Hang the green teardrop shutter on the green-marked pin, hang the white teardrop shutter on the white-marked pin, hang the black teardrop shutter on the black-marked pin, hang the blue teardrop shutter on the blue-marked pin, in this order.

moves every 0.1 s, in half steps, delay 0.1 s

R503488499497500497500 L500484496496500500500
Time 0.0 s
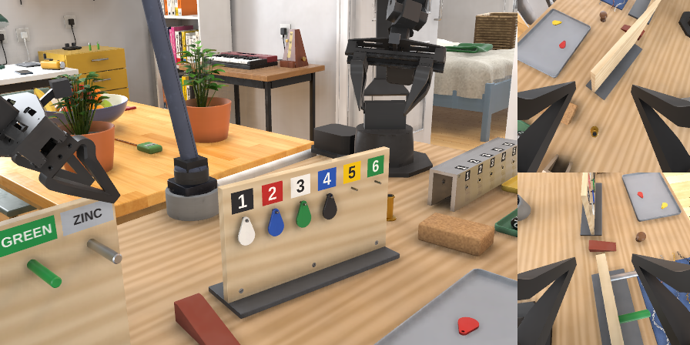C519 R461551380553577535560495420066 L546552460470578445408493539066

R507484499494496493500
R512476499490488489500
R521468503481470480500
R530460512469452472500
R537456519457434465500
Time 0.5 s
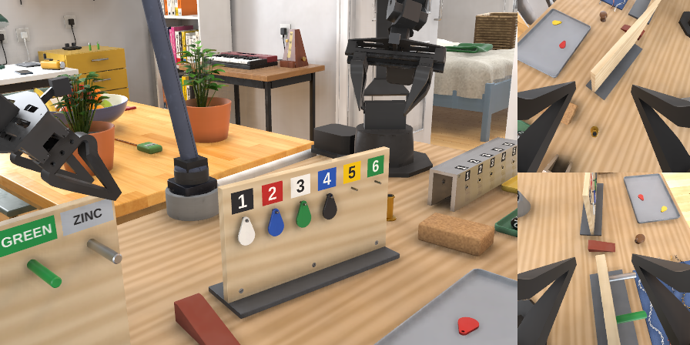C519 R462550380554577535564490424066 L546552460470578445408493540066

R540454527449418457500
R543452531443408452500
R543450531440402448500
R543452531441402446500
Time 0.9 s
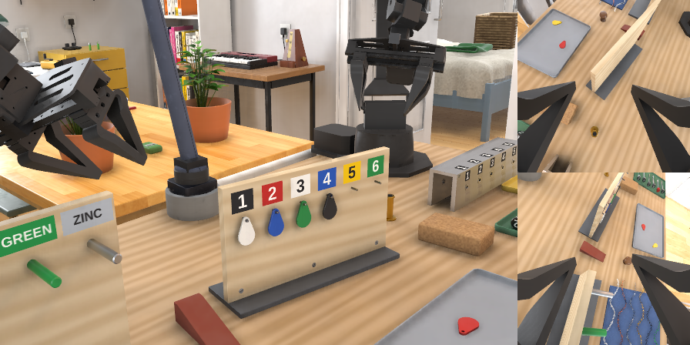C519 R466546384553575538584460462066 L546552460470578445408493540066

R543454531441402446500
R543458531442402445500
R543460531443400443500
R541464530443400441500
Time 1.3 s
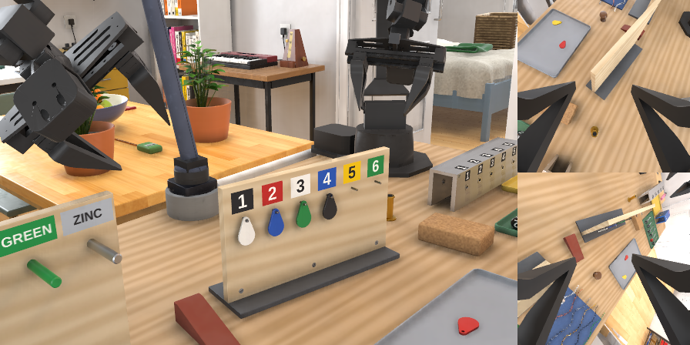C519 R472541388551574543572435526066 L546552460470578445408493540066

R542470528445402442500
R543474526446402440500
R544480525446402440500
R544482525449400439500
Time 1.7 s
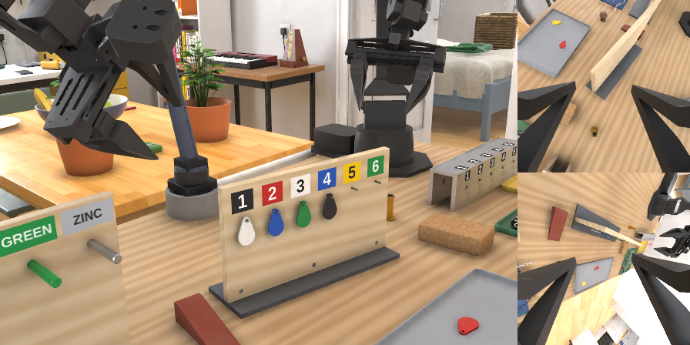C519 R478539393548573548522437574066 L546552460470578445408493540066

R545484523451400438500
R545488521452400436500
R544492520455402435500
R546496519456402433500
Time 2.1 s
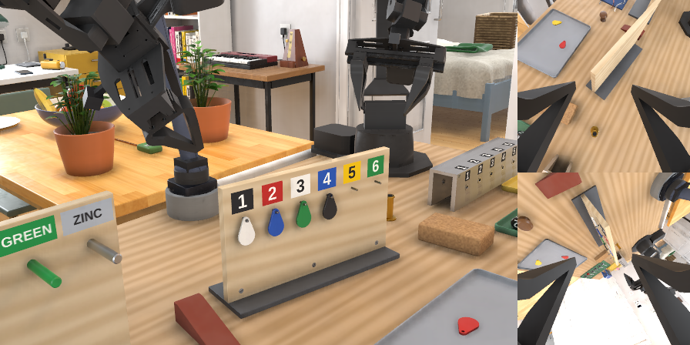C519 R484539396543573553458464583066 L546552460470578445408493540066

R548500520458402432484
R552504522461400431500
R554508522463400432500
R555512525466402431500
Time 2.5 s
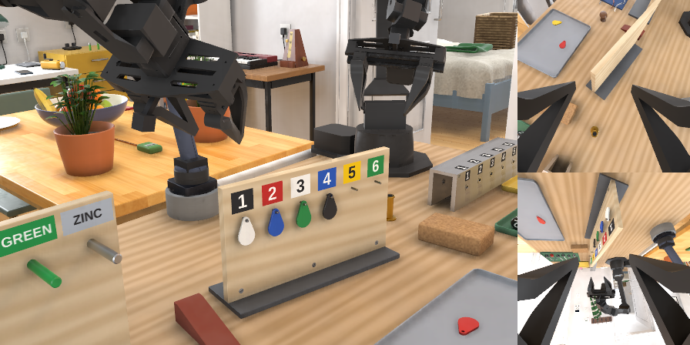C519 R491541398537572558413505549055 L546552460470578445408493540066

R555514528468404430500
R556514532473410435500
R556514532477418441500
R552512535482430448500
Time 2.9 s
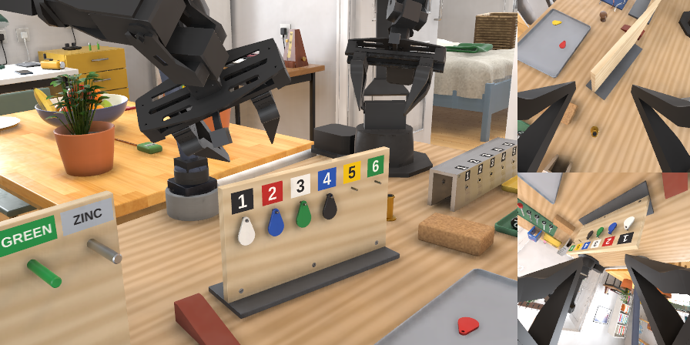C519 R498547402530572563410542494050 L546552460470578445408493540066

R548508535487442457500
R539500531491458467500
R531494528494472475500
R521488521497482483500
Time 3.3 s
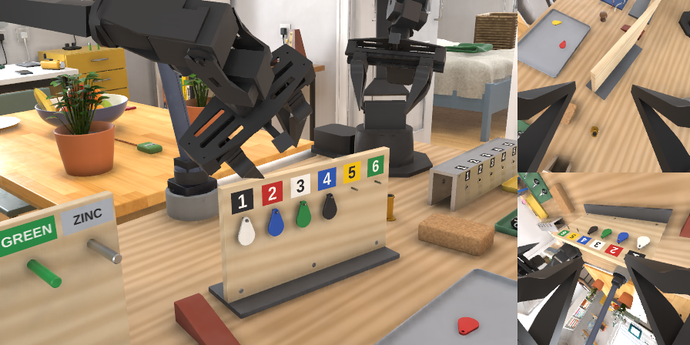C519 R505551406523571566429559461050 L546552460470578445408493540066

R516484514
hold
hold
hold
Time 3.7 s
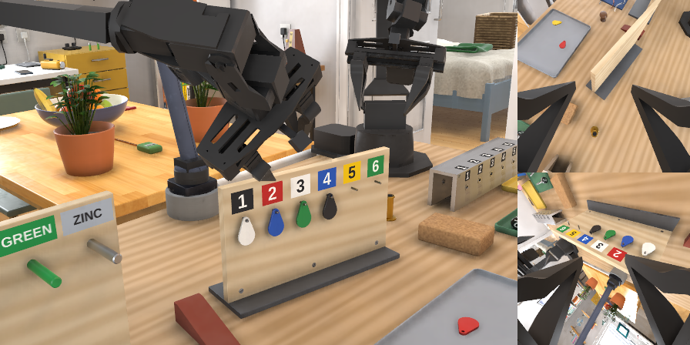C519 R507552408522571567435562456050 L546552460470578445408493540066

R507488508499498497480
R513496510497498501500
R518514517495496506500
R526530525493496515500
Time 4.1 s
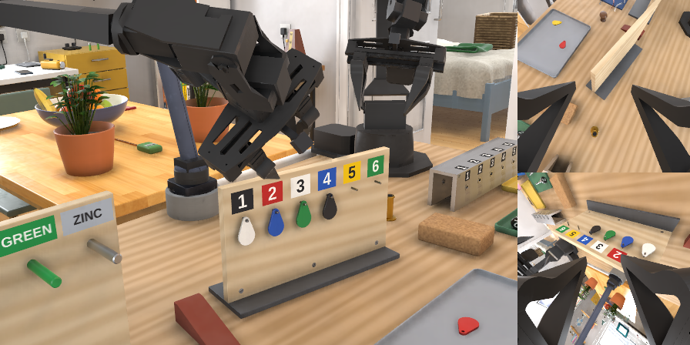C519 R508553408521571567435561455036 L546552460470578445408493540066

R531550532493494521500
R535566538490494526500
R536570541489492528500
R537566539489492528500
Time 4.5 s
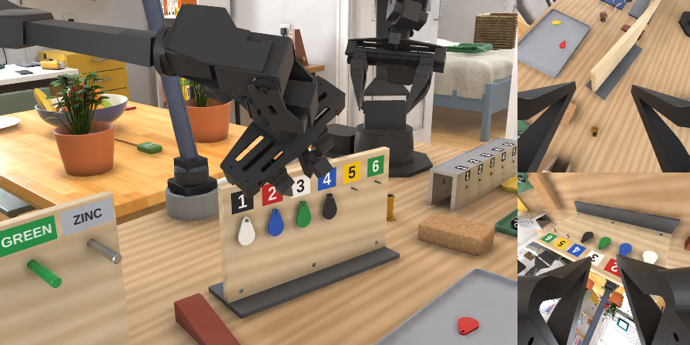C519 R511562412510576565429551452030 L546552460470578445408493540066

R533554537491492524500
R529544533491494520500
R520532533492496516500
R514518533493496510500
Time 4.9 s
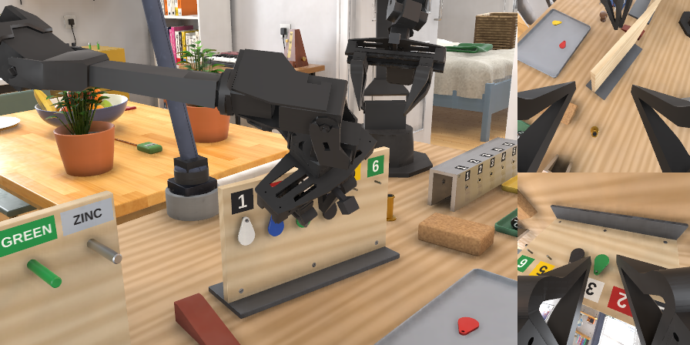C519 R516575418495579561423535447030 L546552460470578445408493540066

R505498531
R501480527
R500470520
R499470513501500494500
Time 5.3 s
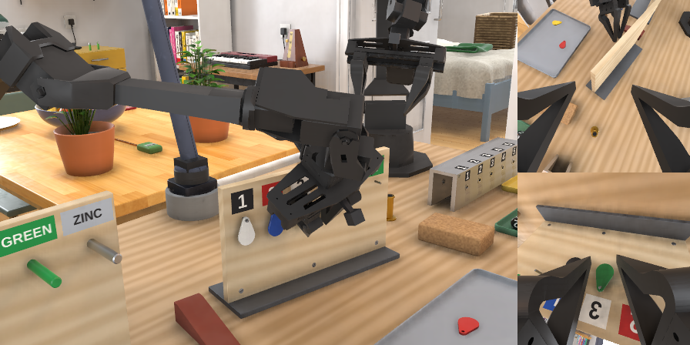C519 R517579422488580558422529445030 L546552460470578445408493540066

R499470511
hold
hold
hold
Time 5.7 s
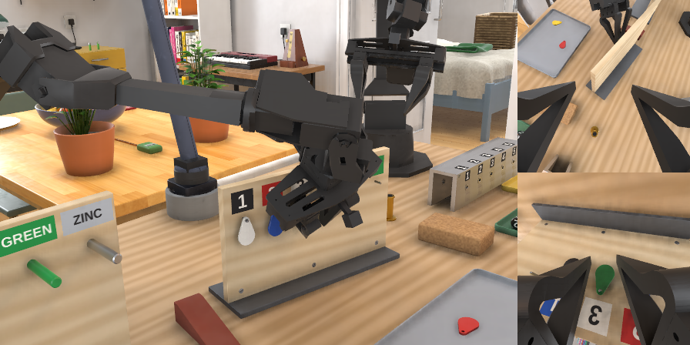C519 R516580423488580558421528445030 L546552460470578445408493540066

R499458513
R495458515502500490500
R493456519
R493458521
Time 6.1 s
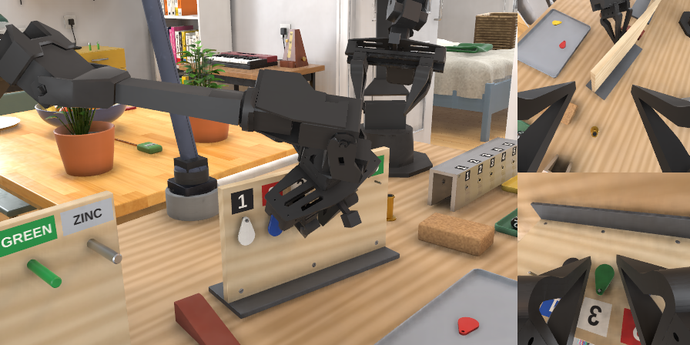C519 R516580424488580559421528445030 L546552460470578445408493540066

R493460519
hold
R499462513
R499462511
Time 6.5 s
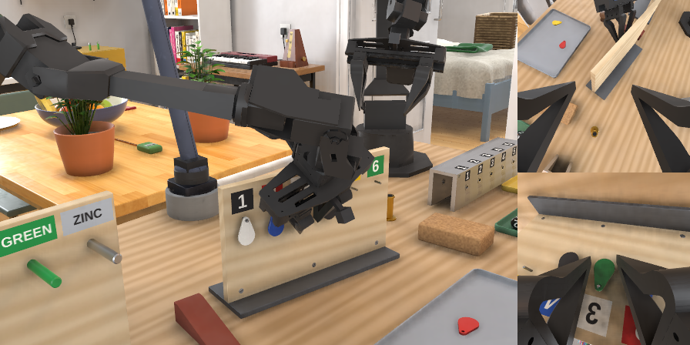C519 R514580426488580559421528445030 L546552460470578445408493540066

hold
hold
hold
hold
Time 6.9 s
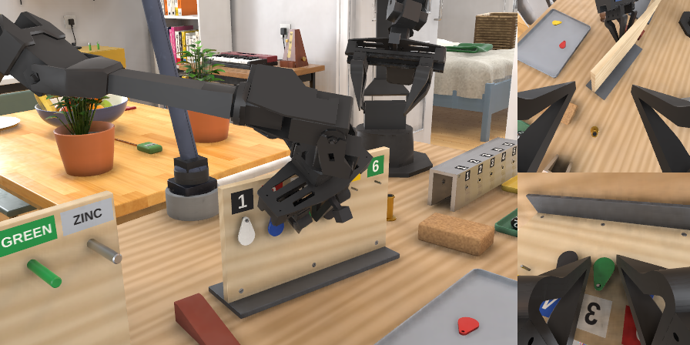C519 R514580426488580559421528446030 L546552460470578445408493540066

R501462507502498490470
hold
hold
hold
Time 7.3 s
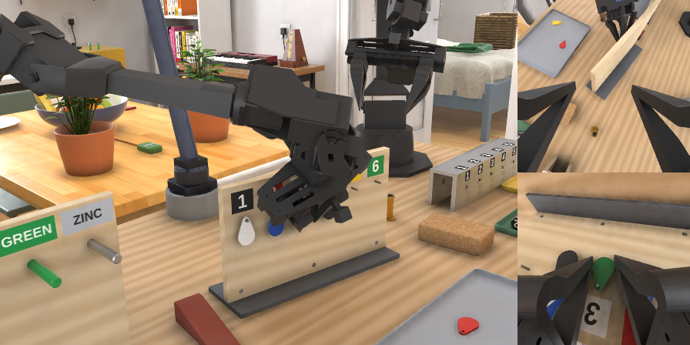C519 R514580426488580559421529445023 L546552460470578445408493540066

hold
hold
R504462500501500489500
R504462495
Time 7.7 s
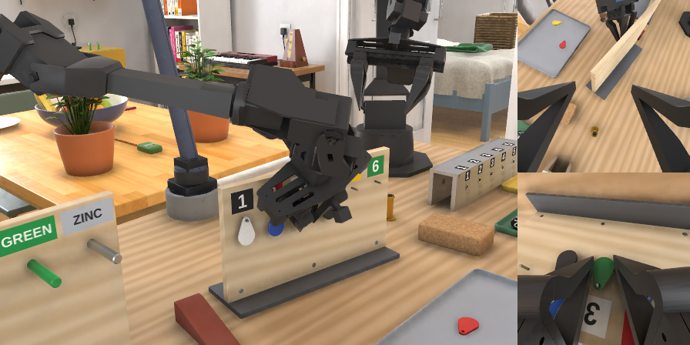C519 R514580426488580559421529445023 L546552460470578445408493540066

R507460494501502487500
R508460493
R509460489502502486500
R509462489
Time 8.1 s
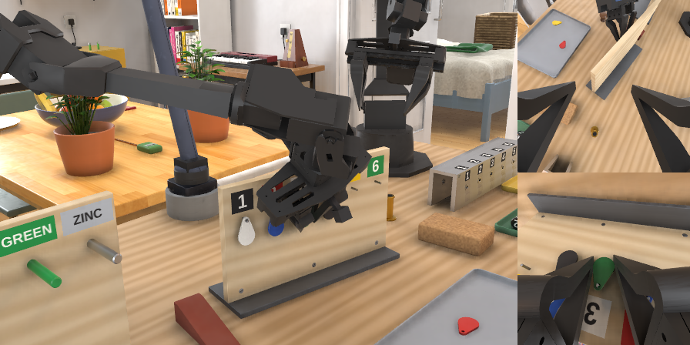C519 R514580426489580559421530446023 L546552460470578445408493540066

R511462490502502486500
R511460490502502486500
R512460488502502486500
R512460488502502486500
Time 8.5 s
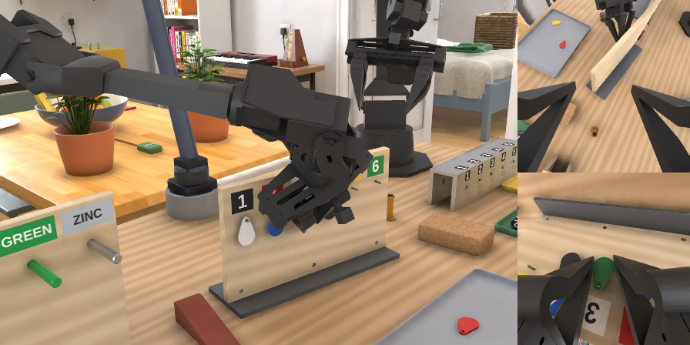C519 R515580425492580560422532446023 L546552460470578445408493540066

R511460490502500486500
hold
hold
hold
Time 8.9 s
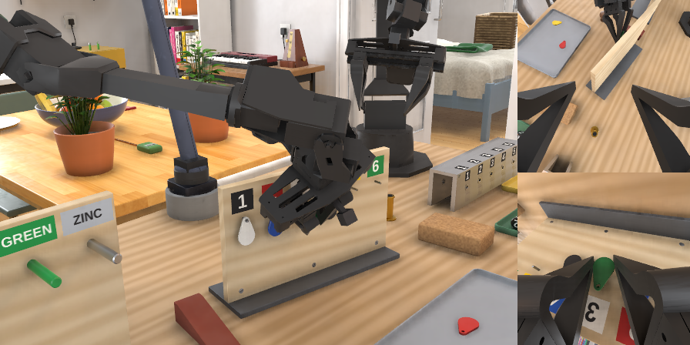C519 R516580423494579560423534447023 L546552460470578445408493540066

R514470498
R524476500503500488500
R539476511508500484500
R555478525513498477500
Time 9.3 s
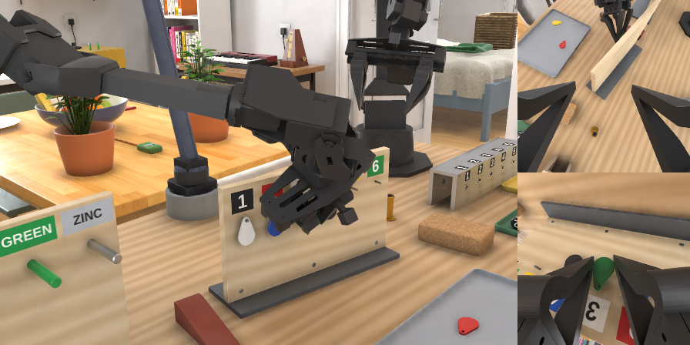C519 R516579423494579561423535447023 L546552460470578445408493540066

R569476541518498471500
R582472557523496464500
R590470568525496461500
R593470571527496460500
